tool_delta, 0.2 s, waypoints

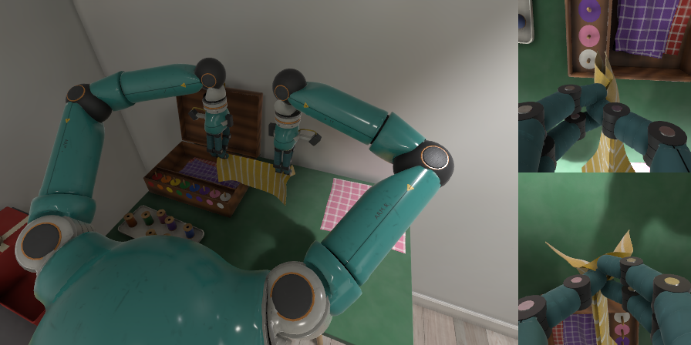R 60 475 531, 1 100 1, -38 1 -93, 0, tips 0 -7 144, 12 2 146, -12 4 146. L -118 471 601, 0 100 2, 38 -2 93, 0, tips 0 -6 141, 12 -7 143, -12 -4 145. Base. Camera 1479, -2 68 74, 100 3 0

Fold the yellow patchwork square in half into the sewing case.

R437479500501499500500t500524485i500480489m500480488 L563521500500501501500t500483488i500511494m500518490 B500500500
